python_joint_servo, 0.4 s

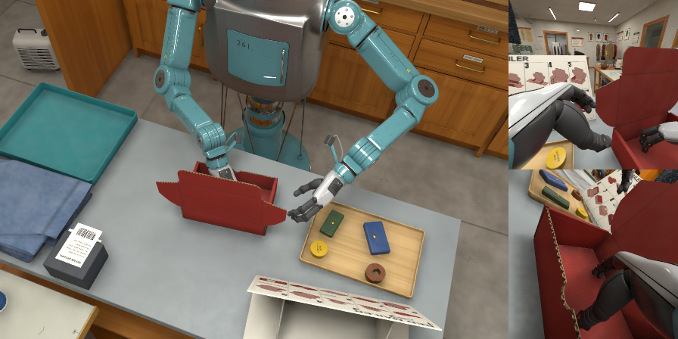R joints 52 1 -51 75 29 -64 7, 553 60 16, 2 1 -100, 73 68 2, 87, tips 14 -6 123, 21 96 125, 4 97 125. L joints 46 61 -42 99 80 -30 38, 585 253 160, 19 -70 -69, -98 -9 -17, 61, tips 15 -9 125, 21 -85 125, 4 -84 125. Torso joints 282. Base. Camera 1305 332 1337, -55 -15 -82, -31 95 3
right.servo_j([0.903, 0.025, -0.894, 1.302, 0.512, -1.116, 0.125])
right.gripper.move(0.087)
right.move_thumb(0.014, -0.006, 0.123)
right.move_index(0.021, 0.096, 0.125)
right.move_middle(0.004, 0.097, 0.125)
left.servo_j([0.800, 1.061, -0.730, 1.726, 1.392, -0.531, 0.657])
left.gripper.move(0.061)
left.move_thumb(0.015, -0.009, 0.125)
left.move_index(0.021, -0.085, 0.125)
left.move_middle(0.004, -0.084, 0.125)
torso.move(0.282)
base.move(0.000, 0.000, 0.000)

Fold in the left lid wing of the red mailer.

right.servo_j([0.875, 0.037, -0.898, 1.294, 0.499, -1.067, 0.121])
right.gripper.move(0.072)
right.move_thumb(0.017, 0.006, 0.126)
right.move_middle(0.004, 0.096, 0.126)
left.servo_j([0.765, 0.896, -0.652, 1.475, 1.260, -0.385, 1.026])
torso.move(0.281)
